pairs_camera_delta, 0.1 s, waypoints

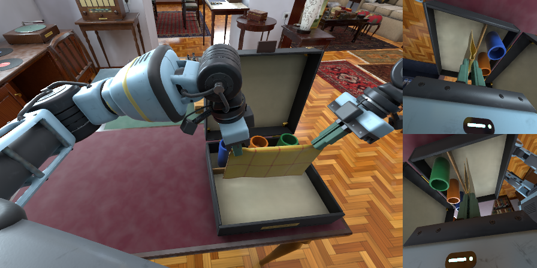R 299 24 442, -48 65 59, 10 71 -70, 2. L 88 36 429, 28 64 71, -10 -72 69, 9. Base. Head 15 46. Camera 1327, 0 -70 -72

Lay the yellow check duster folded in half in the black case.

R: position x=+0 y=+29 z=+32 rotation rx=+0.1 ry=-0.2 rz=-0.4 grip=+2 | L: position x=+0 y=+28 z=+32 rotation rx=+0.1 ry=+0.2 rz=-0.2 grip=-4 | base forward=+0 left=+0 turn_left=+0.0 | head pan=-0.2 tilt=+0.0
